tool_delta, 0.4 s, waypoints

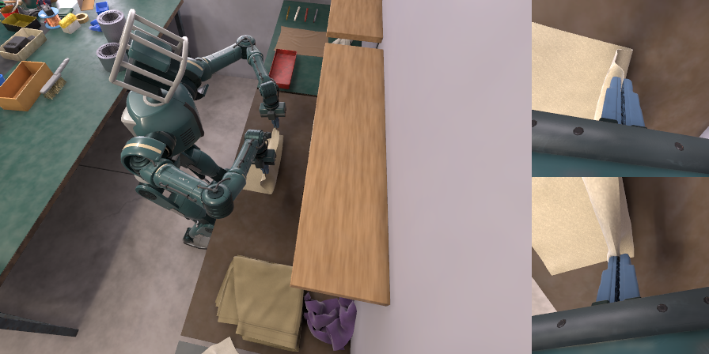R 0 1031 670, 18 98 -3, 97 -19 -18, 2. L 50 1033 927, 19 98 -3, 97 -19 -15, 2. Base. Camera 1929, 0 85 53, 100 0 0

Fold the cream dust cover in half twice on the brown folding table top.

R499488497503500500502 L500489497501500500502 B500500500
